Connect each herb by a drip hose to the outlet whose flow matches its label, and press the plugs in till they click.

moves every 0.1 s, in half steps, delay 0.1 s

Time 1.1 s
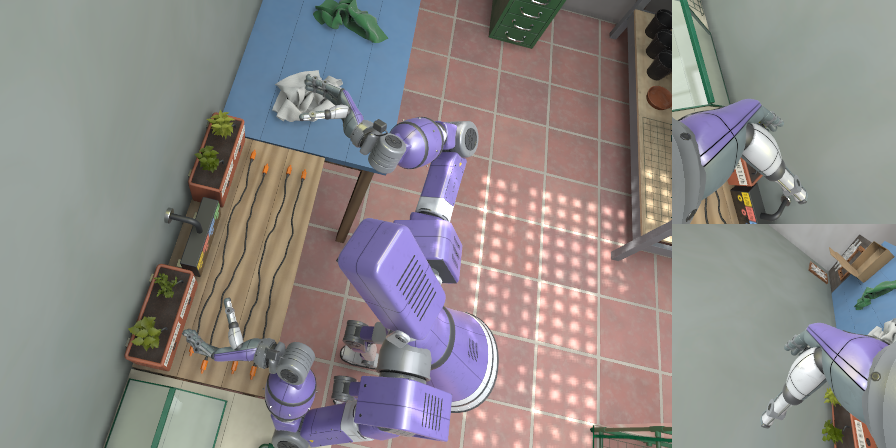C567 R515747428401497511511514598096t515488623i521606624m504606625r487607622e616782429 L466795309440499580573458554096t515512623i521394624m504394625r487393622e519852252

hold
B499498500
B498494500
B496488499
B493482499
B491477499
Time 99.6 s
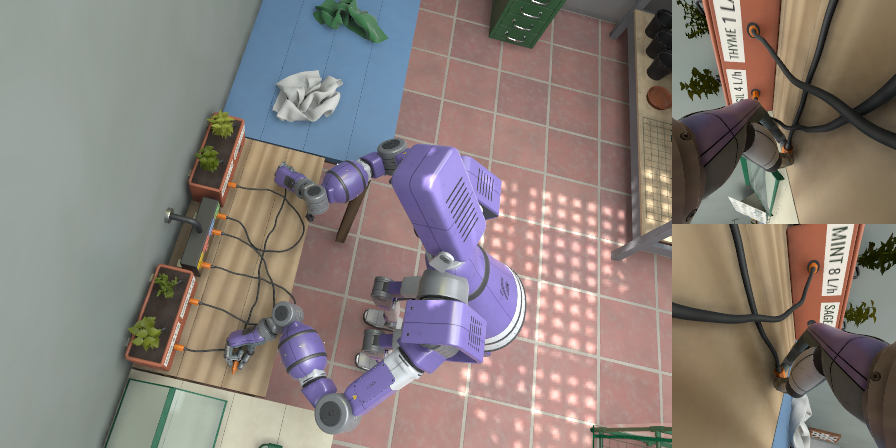C567 R511883451513564576402495521002t515534624i516559625m507544570r490540562e591847451 L479883296482564425598505480002t514466625i516441626m506457570r490460562e545834262

Rm500500497r500500497 Lt502485495i502515495m500500497r500500497
R500498500 L502498499t503482494i503518493m500500497
R505484497501500497500m500500497r500501497 L507484501500500496500t502488496i502512496m500500497r500499497
R517468493499500494500 L518468500499500494500m500500497e496480488
R543458487499496494500 L543458495499504494500m500500497r500499498
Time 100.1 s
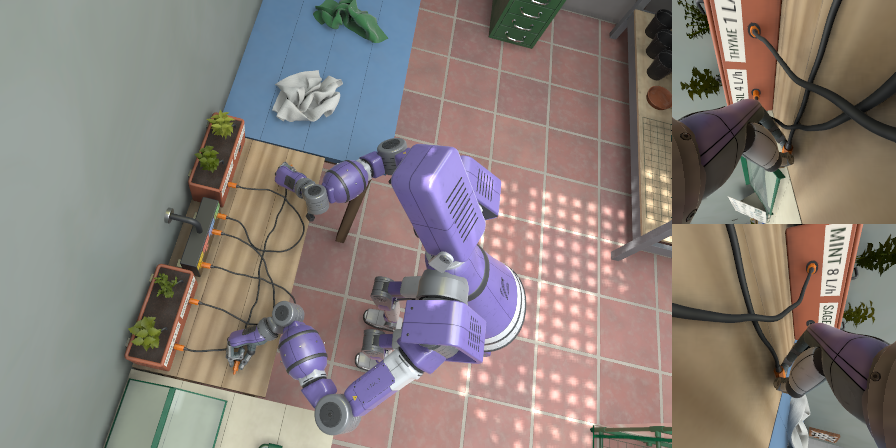C567 R512880451514564575402497521002t515534624i516559625m507544566r490541558e591847452 L481880296483564425598502480002t514466625i516441626m507457566r490459558e545833261

R570458479499492494500m500500497r500501498 L572458491499508494500r500499498
R590462473500488496500 L594462489498514496500t502487496i502513495m500499498
R588464474499482498500 L591462493500518500500t502485496i502515495r500499499
R547456482500474500500e541462539 L553454515500526500500t502482495i503517494m500499499r500499500
R497444495500468500500 L504442541500532500500t502480494i503519493
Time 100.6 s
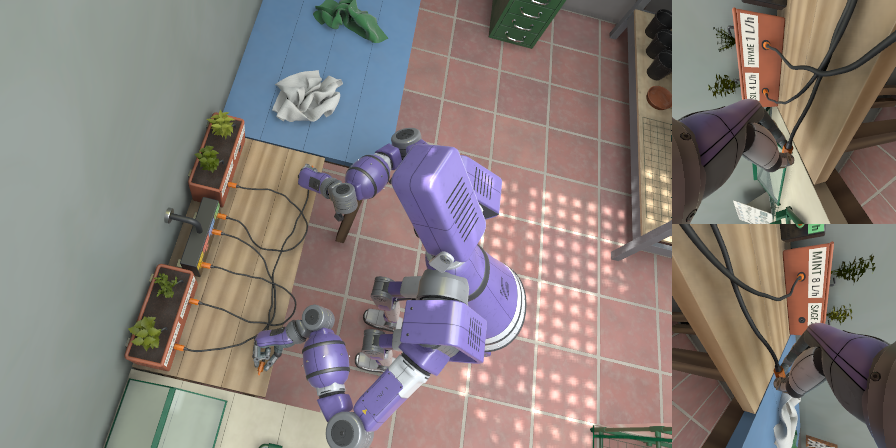C567 R530869445504564576400499506002t515534624i516559625m507544563r490542556e604841461 L499869295474565428594500466003t514466625i516441626m507455563r490458556e552827249

R460448505500464500500 L471444561499536498500t503479493i504521492
R452462512499462498500 L463454567499538498500t502485495i503516495e473480514
R456476514499462498500 L471466570500538500500t502488496i502514496e476486515
R459482517500462500500 L478478570501538502500t502485495i501516494e481492515
R465492519500462500500 L485490574500538500500t502487496i501514495
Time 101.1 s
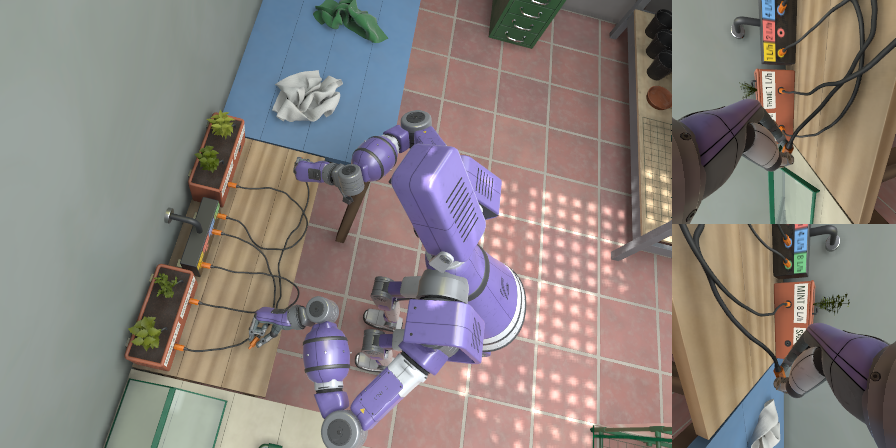C567 R519860447480564574404501473002t515534624i516559625m507544563r490542556e607829469 L491858313452564440578500437003t514466625i516441626m507455563r490457556e547823252

R467498520500460500500 L486494573500538500500
R468502521498460501500 L486500575502538499500t502487496i502512496
R470502520498462501500 L483504575502538499500t502485495i502514495
R468504521498462501500 L479508579500540500500t503483495i503516495
R467506522500462500500 L476510578501540502500t503481494i503518494e481500524
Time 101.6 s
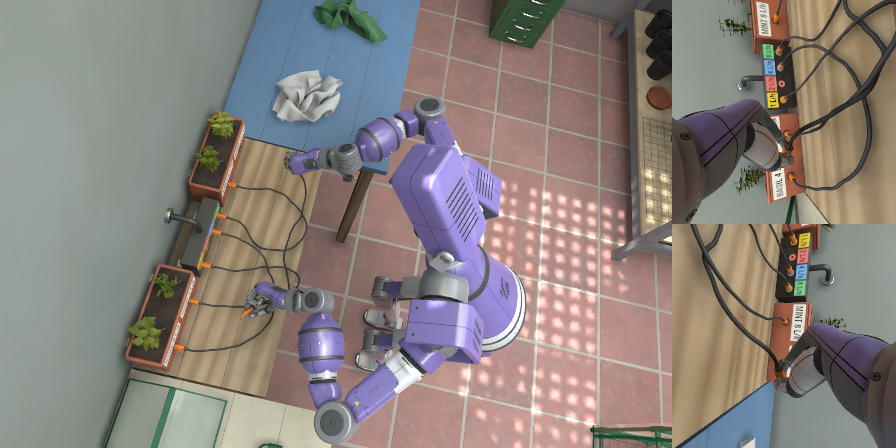C567 R509860452456564563418500442002t515534624i516559625m507544563r490542556e614819473 L486858333435564460552499414003t513466625i516441626m507455563r490457556e542824258

R464508521500462500500 L473512578503538501500t504479493i504520493e479496525
R461508521500460500500 L469512575502538499500t504478492i504522491
R458510520498460501500 L466514572500538500500t504477491i503523490
R457510521498462501500 L462514570500538500500
R456510519498468501500 L463514563502534499500t508479492i493522489
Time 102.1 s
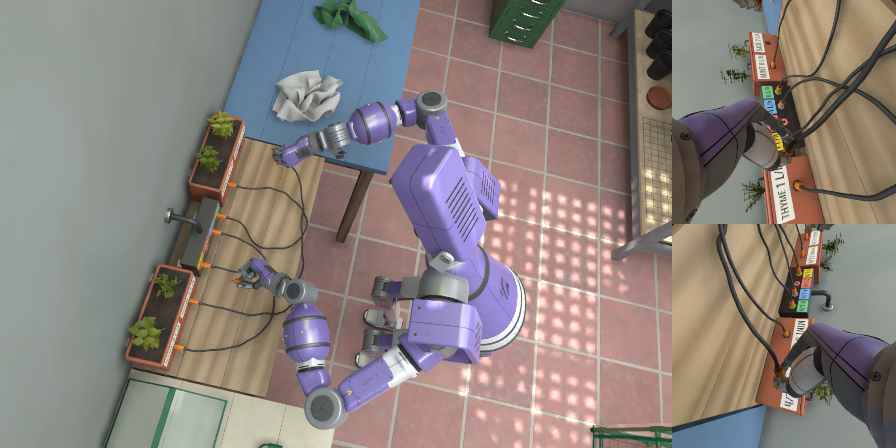C567 R498863457437565544443500418002t515534624i516559625m507544563r490542556e611814475 L477862354425564484520499402000t509462623i525443626m507455563r490457556e536823266

R457508518500472500500 L465514553502530499500t513481493
R458510515502470499500e458522488 L464512551500530500500
R452512516500466500500 L461514559500534500500t516481493i498523490
R449516515498464501500 L460514562502534499500
R453512514498468501500 L464514555502532499500
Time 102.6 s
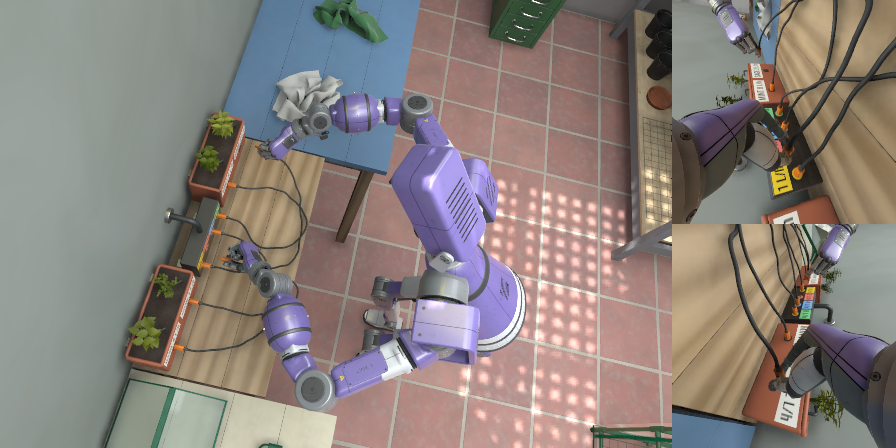C567 R485865461428565524468500405002t515534624i516559625m507544563r490542556e598820470 L467866370424565507491500400001t515465625i521441627m507455563r490457556e529819276

R464508510501476502500 L471508540500524500500
R480502506501486502500 L483502520
R495502503 L495500507500504500500t504479492i498523490
R500500500 Lt502485495i497516493
Lt500489497i496513495
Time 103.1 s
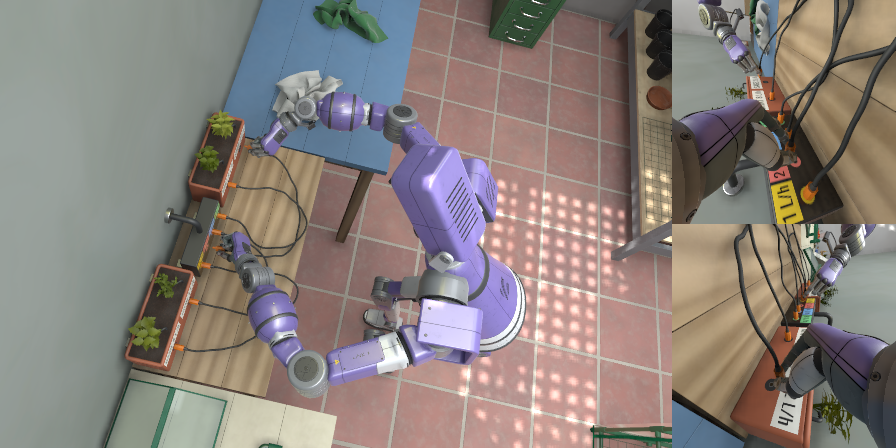C567 R480867462425564515479499402002t515534624i516559625m507544563r490542556e591824466 L463867376425564515480500402002t519465625i521441627m507455563r490457556e525813282

Rt503519493m500501499r500501500
Lt499488496i500512496
Lt499487496
hold
R496508502501500497500 L499510503502506499500
